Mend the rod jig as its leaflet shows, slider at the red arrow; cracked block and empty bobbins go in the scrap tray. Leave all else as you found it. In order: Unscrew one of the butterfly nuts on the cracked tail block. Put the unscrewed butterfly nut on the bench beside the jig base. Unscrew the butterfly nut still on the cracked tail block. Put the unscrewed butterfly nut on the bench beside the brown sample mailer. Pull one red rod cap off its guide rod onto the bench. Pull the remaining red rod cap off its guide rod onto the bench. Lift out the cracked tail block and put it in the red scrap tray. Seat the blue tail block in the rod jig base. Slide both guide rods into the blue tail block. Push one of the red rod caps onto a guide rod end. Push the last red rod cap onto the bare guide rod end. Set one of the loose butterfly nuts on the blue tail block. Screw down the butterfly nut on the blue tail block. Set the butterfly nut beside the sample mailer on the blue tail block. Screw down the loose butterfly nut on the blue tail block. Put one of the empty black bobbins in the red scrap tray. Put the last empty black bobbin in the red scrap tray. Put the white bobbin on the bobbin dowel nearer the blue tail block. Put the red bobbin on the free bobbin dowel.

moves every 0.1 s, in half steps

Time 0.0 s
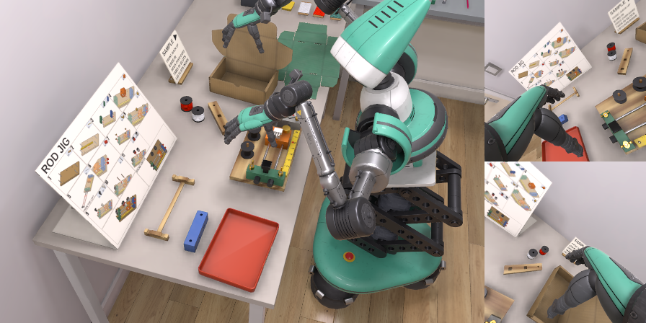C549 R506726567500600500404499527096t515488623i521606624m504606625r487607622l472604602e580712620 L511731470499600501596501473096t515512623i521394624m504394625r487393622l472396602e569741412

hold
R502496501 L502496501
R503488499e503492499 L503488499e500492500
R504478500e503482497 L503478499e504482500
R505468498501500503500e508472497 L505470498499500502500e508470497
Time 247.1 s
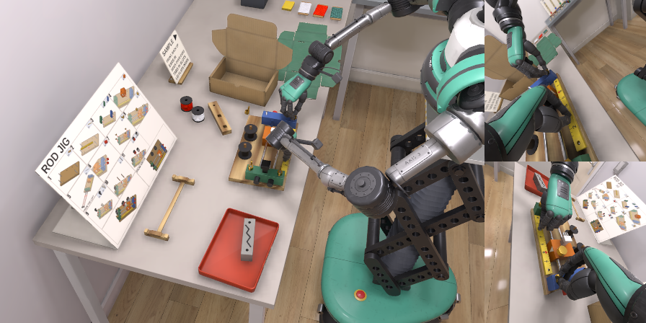C549 R546772539500600500418500442000t516539623i523553625m506554625r490541559l479540554e633702599 L539781499500600501476501403000t512458624i517448626m506457568r490459561l478460555e574711409

R502506501501536498500t501510497i499494498m499494497r499501498l500501498
R500506500501548498500t501511496r500501498
R500506500500552500500
R500506500500552500500
R500506500500552500500
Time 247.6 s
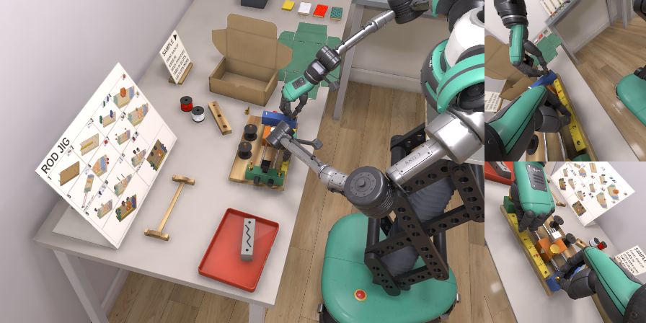C549 R546772539500600500402500479000t513540623i523550624m506555625r490542557l478541552e636707596 L539781499500600501476501403000t512458624i517448626m506457568r490459561l478460555e574711409

R500504500500552500500t504512496i499494498m500490496r500501499l500501499
R500504500500552500500
R500506500500552500500
R503506499500552500500t505512496i499498499m498488495
R503506499501552498500
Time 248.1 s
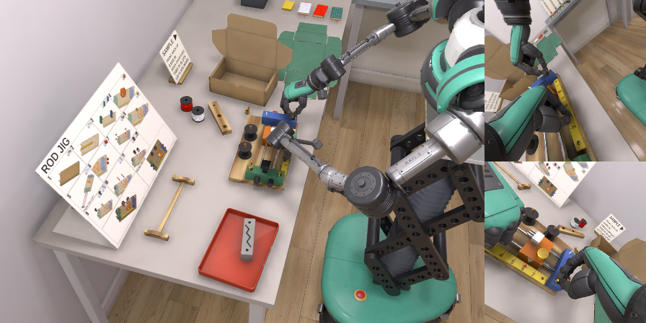C549 R546772539499600499403500526000t512540623i523548624m507556626r490543556l478542551e635716589 L539781499500600501476501403000t512458624i517448626m506457568r490459561l478460555e574711409

R503506499501552498500
R503506499501552498500e479524463
R503506499501552498500t507512496
R503506497501538498500
R505506498
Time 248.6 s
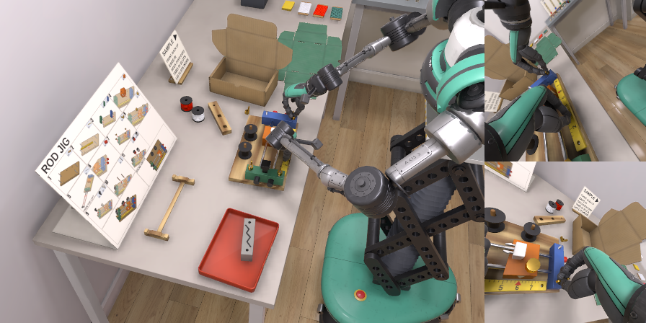C549 R546772539500600500423500564000t510540623i523547623m506557627r490543556l478542551e631722580 L539781499500600501476501403000t512458624i517448626m506457568r490459561l478460555e574711409

R500500500500496500500 L500500500500500500500
hold
Rt509512495i500500501m499486492
Ri499498499m499487493
hold
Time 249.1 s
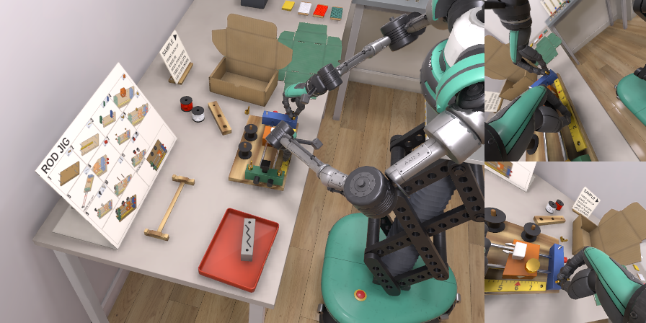C549 R546772540500600500421500562000t510539623i522546623m506556626r490543556l478542551e631722580 L539781499500600501476501403000t512458625i517448626m506457568r490459561l478460555e574711409

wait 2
Rt510514496i500499500
Lt503495498i501505498
Lt503496498
Rt510513495
Rt505506498m500494497
Rt500500499i500501500m500501500 Lt503495499i501505499
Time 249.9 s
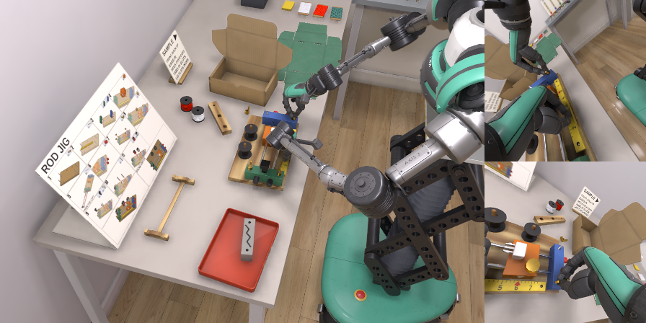C549 R546772539500600500421500562000t511539623i522546623m506556626r490543556l478542551e631722580 L539781499500600501476501403000t512458624i517449625m506457568r490459561l478460555e574711409

Rt500499500
Rt500498500i500502500m500502500 Lt503494499
Rt501497500i500503500m500502499
Rt501496500i500504500m500503499
Rt503489501i501514501m500509499r500500503l500500502 Lt503495499
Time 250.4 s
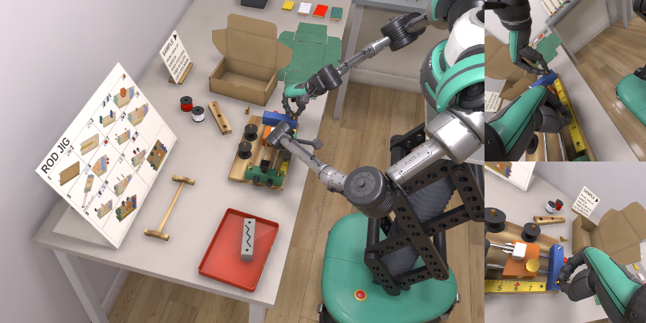C549 R546772540500600500422500562003t510536622i522549623m506559626r490543556l478542551e631722580 L539781499500600501476501403000t512458624i517449626m506457568r490459561l478460555e574711409

Rt505484502i501518502m500511500r500499504l501498505 Lm500500501r500500501
Rt505485501i501515502m500508500r500496505l501497505 Ll501500501
Rt502496501i501508501r500498505l501498505
Rt500502500r500500504l500500503 Lm500500501
Rt500504500r500501503l500500502
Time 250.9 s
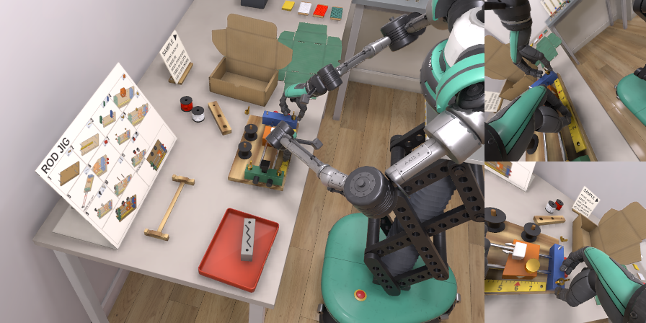C549 R546772539500600500422500562031t515522624i524568625m506569625r490540563l479540557e631722580 L539781499500600501476501403000t512458625i517449626m506457569r490459562l479460556e574711409

R497488501i500501500r500500502l500500502 Lt503496499i500504499
R494470504500498500500 Lr500500501
R474472515500496500500r500499501
R444490532500492500500r500500501 Lt503497499i501503499
R423506545500488500500 Lm500500501l500500501
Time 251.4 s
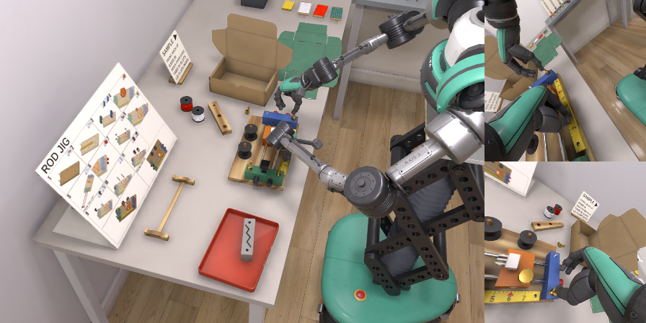C549 R540768543500600500420500560030t515524624i524569625m506569625r490540565l479540559e628720581 L539781499500600501476501403000t512459625i517449626m506457570r490459563l479460556e574711409

R416514548500486500500 Lt503498499i501501500
R413518549500484500500e461480494 Lt502499499i499499500m500500502r500501501l500501501
R413518549500484500500e456478490 Lt502498499i499500500m500500502r500501502l500501502
R420524548499486502500e457482483 Lt502496499i500503499m500500501r500500501l500500501
R429534543499486502500 Li501503499m500500499r500500499l500500499
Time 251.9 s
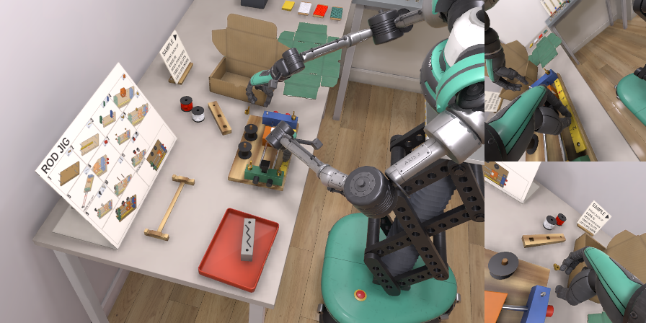C549 R517773556501600500412501548030t515524624i524569625m506569625r490540566l479540559e617715578 L539781499500600501476501403000t512460624i517449626m506457572r490460564l479461558e574711409

R448538534499488502500 Lt502495499m500500497r500500498
R469536521499492502500 Lr500500497l501499498
R486526511 Lm500500498
R496512505 Ll500499499
L500500500t503495499i500504499r500499499l500500499
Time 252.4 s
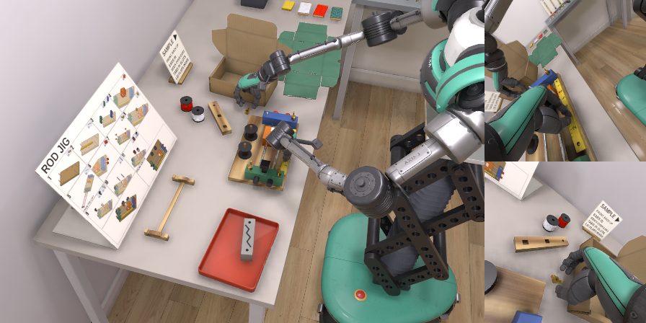C549 R509781561500600499409501542030t515524624i524569625m506569625r490540566l479540559e612714574 L539781499500600501476501403000t513459624i518449626m506457569r490459561l479460556e574711409

Lm500500499
hold
Li500505498
Lt503495499
R501498498 Lt503494499i500505498
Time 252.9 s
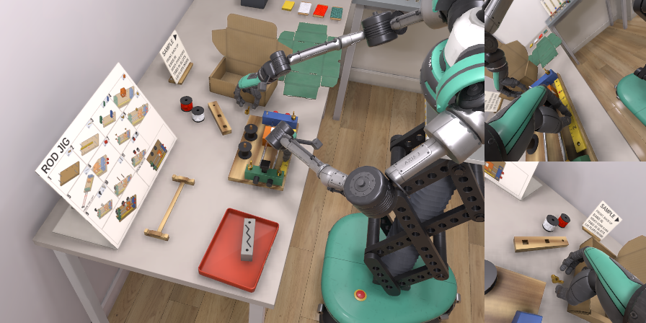C549 R509781561500600499409500542030t515524624i524569625m506569625r490540566l479540559e612714574 L539781499500600501476501403000t513458624i517448626m506457568r490459560l479460555e574711409

hold
hold
R499502502 L500502500i501506498
R497510501500502500500 L498508499500498500500
R495518502500506500500 L498512499498498499500
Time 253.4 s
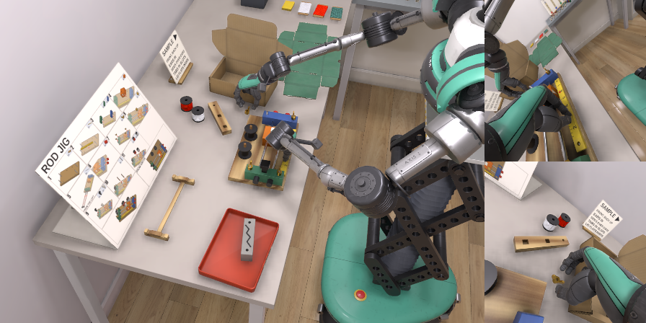C549 R509782561500600499410500543030t515524624i524569625m506569625r490540566l479540559e612714573 L539781499500600501477501403000t513458625i517448626m506457568r490459560l479460555e574711409

R495526502 L498514499
R496528500
R499528502
R499520502500502500500l500499500
R497510501
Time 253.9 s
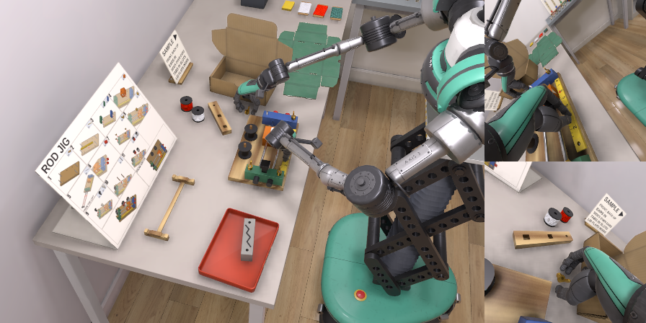C549 R508788562500600500411500546030t515524624i523568625m506569625r490540566l479539560e611716569 L539781500500600500477500403000t513458625i517448626m506457568r490459560l479460555e574711409

R498504499500500500500
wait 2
Rt500502500i500499500m500498500
Rt500504500i500497500m500495500
hold
Rt500504500i500496500m500495500
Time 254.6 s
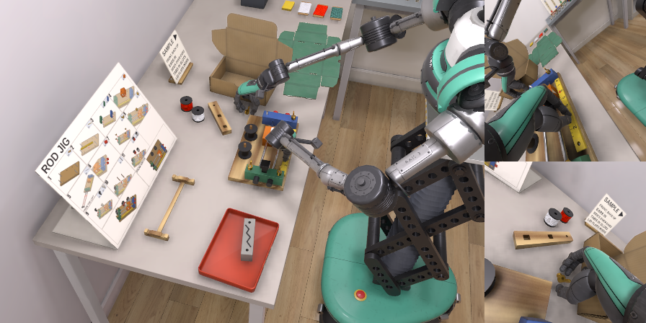C549 R508788561500600500411500545024t515527624i523566625m506565625r490540566l479539559e610716569 L539781500500600500477500403000t513458625i517448626m506457568r490459560l479460555e574711409

Rt500504500i500496500m500495500
Rt500504500m500495500
Rt500505500i500496500m500495500
Rt500505500i500496500m500495500
Rt500506500i500496500m500495500
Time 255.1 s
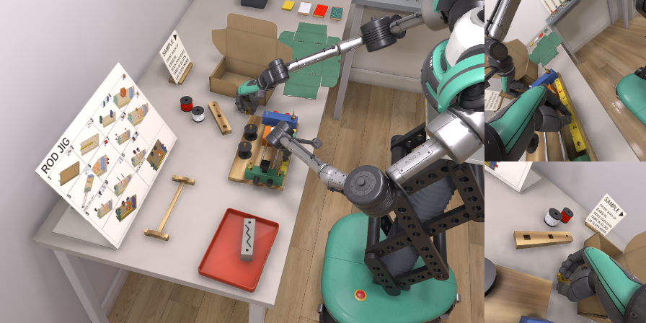C549 R508788561500600500411500545015t515530625i523561625m506558625r490540566l479539559e610716569 L539781500500600500477500403000t513458625i517448626m506457568r490459560l479460555e574711409

Rt500506500i500496500m500495500
Rt500502499i500496500m500500499
Ri500496500m500501499
Rt500505499i500500499m500498499
Rt501511498i499499499m500495499r500500499l500501499
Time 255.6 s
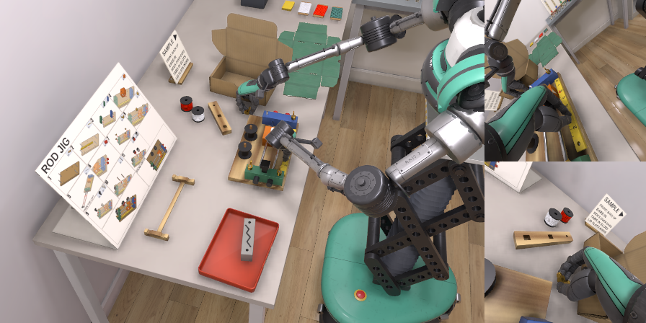C549 R508788561500600500411500545010t515531625i524557625m506556625r490540566l479539559e610716569 L539781500500600500477500403000t513458625i517448626m506457568r490459560l479460555e574711409

Rt502516496i499496499m500493498r500500497l501500497
Rt502518495i499493498m499492497l501501497
Ri499492497r500500497
R497500501t501515495r500500497l501500498
R499496502l500500498
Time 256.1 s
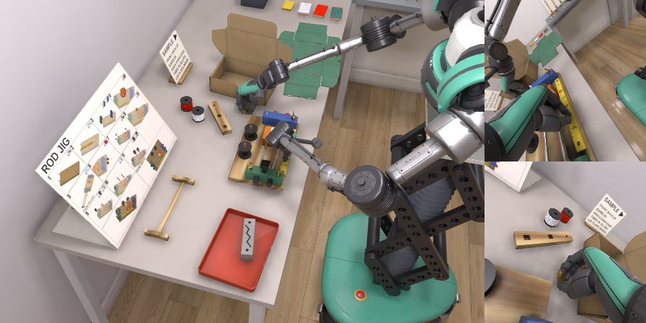C549 R508788561500600500411500545006t515535625i524557625m505554625r490540562l479540556e610716569 L539781500500600500477500403000t513458625i517448626m506457568r490459560l479460555e574711409

R497486501r500500497l500500498
R497480501
R497476501m500493496r500500497l500501498
R497474501
R497484501
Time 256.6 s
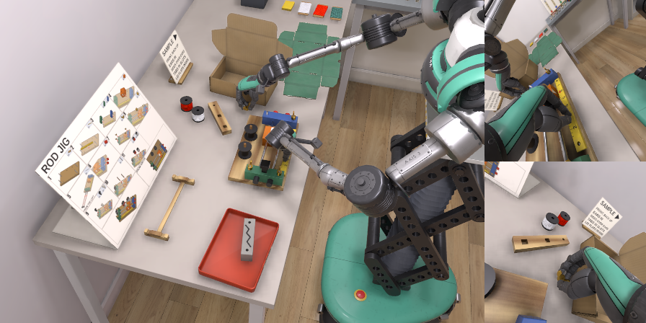C549 R508782561500600500411500545005t515535625i524558625m505553625r491540558l479540553e611715572 L539781500500600500477500403000t513458625i517448626m506457568r490459560l479460555e574711409

Rt500514495r499501499l500501498
hold
hold
Ri498491497m500494497r500501499
Rt500512497i498492498m500495498
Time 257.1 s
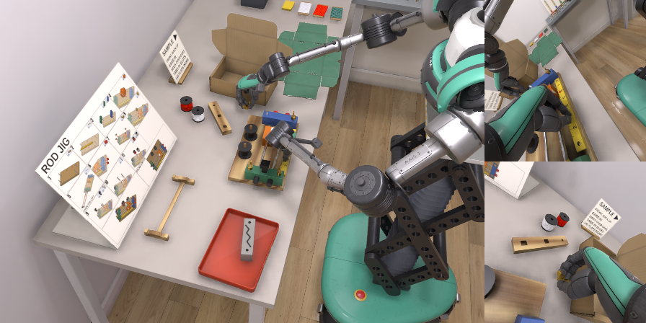C549 R508782561500600500411500545005t515535624i524558625m505553625r490541557l478541551e611715572 L539781500500600500477500403000t513458625i517448626m506457568r490459560l479460555e574711409

R497502501t500510497i498494498m500496498r500501499
Rr500502499
hold
hold
R502496496500494500500
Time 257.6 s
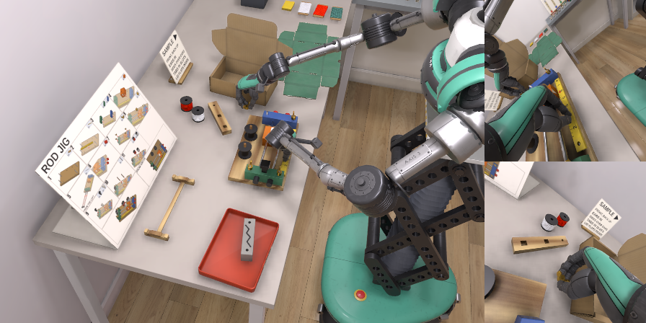C549 R508782561500600500411500545006t515535625i524558625m506553625r490543556l478541551e611715572 L539781500500600500477500403000t513458625i517448626m506457568r490459560l479460555e574711409

R508490491500486500500
R516486483499476502500
R522480479499468502500
R526478476497466501500e527490543
R526476476497464501500e524486541
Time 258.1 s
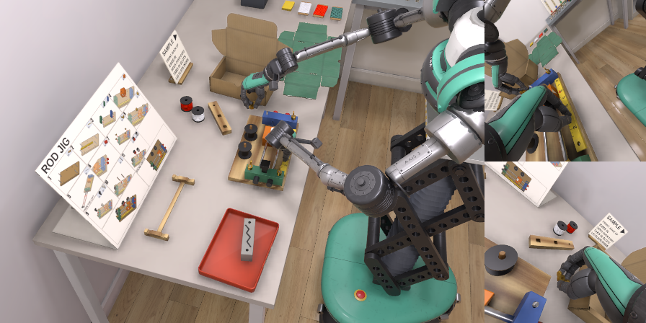C549 R513777557498600499403499524006t515535625i524558625m506553625r490543556l478541551e617714579 L539781500500600500477500403000t513458625i517448626m506457568r490459560l479460555e574711409

R526476476499464502500t500512496i499492497e524486535
R524476476499464502500t500514495m500494497
R526478474497464501500i498491497
R526478476497464501500t500512496i498493497m500495497
R523476477497466501500t500513496i498492497m500494497
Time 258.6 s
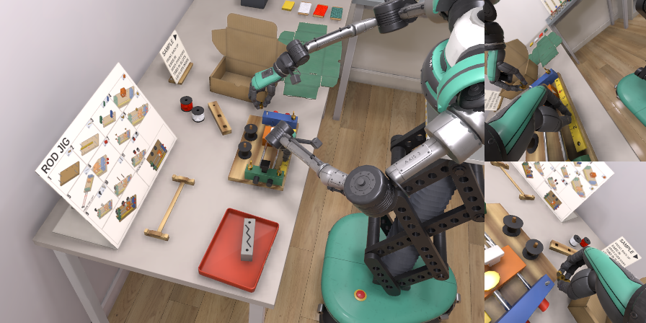C549 R521771550497600498401496490006t515535624i524558625m506553625r490543556l478541551e623710588 L539781500500600500477500403000t513458625i517448626m506457568r490459560l479460555e574711409

R520478478497468501500t500514496i498491497
R516484483497474501500t500512497i498493498m500495498
R511490490498484499500t501514496i498492497
R504494495500492500500t501512496
Rt501510497i499493498m500496498
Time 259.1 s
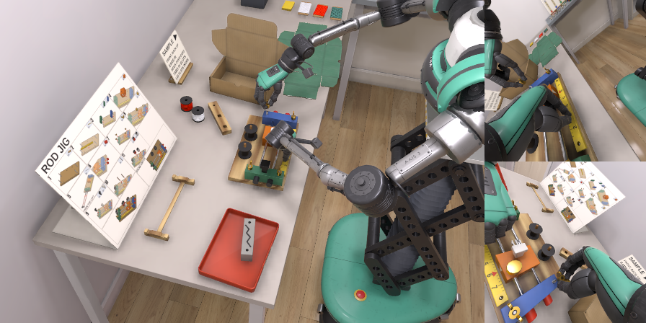C549 R525766546496600497405495471006t514535625i524557625m506553625r490543556l478541551e625707591 L539781500500600500477500403000t513458625i517448626m506457568r490459560l479460555e574711409

hold
R497502501
hold
R498508499499506497500
R496514498501512498500
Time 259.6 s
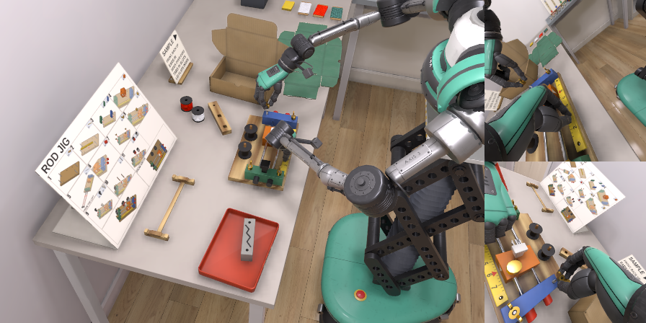C549 R525766546496600497404495471006t514534625i524557626m506553625r490543556l478541551e625707591 L539781500500600500477500403000t513458625i517448626m506457568r490459560l479460555e574711409

R496516498501510498500
R498516499
R500514500
R500512500
R497508501
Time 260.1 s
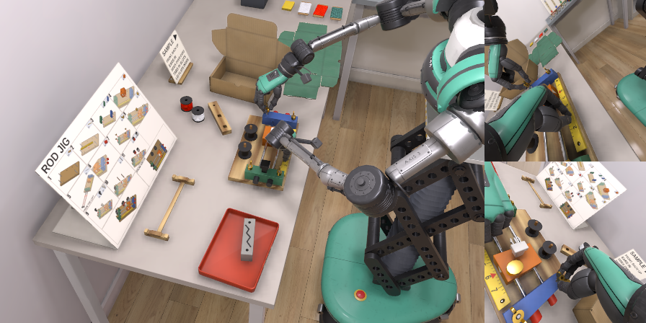C549 R525770545497600497403496476006t514534625i524557626m506553625r490543556l478541551e625709589 L539781500500600500477500403000t513458625i517448626m506457568r490459560l479460555e574711409

R497508501
R497508501
R497508501
R497510501
R497512501
